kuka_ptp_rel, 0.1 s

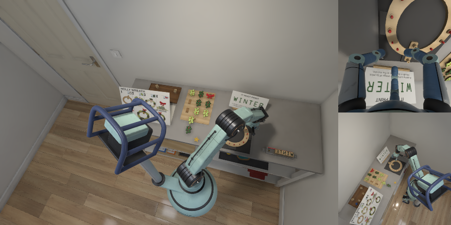R joints 38 37 97 19 41 -121, 452 -297 948, 15 10 -98, 35 92 15, 49, tips 0 -32 146, 28 16 147, -28 16 146. Torso joints 316. Base. Camera -186 -123 2266, 41 28 -87, 28 -95 -17

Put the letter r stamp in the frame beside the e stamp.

PTP_REL {A1 -3.69, A2 -1.44, A3 1.93, A4 -1.92, A5 -2.66, A6 0.47}
GRIP(49.4)
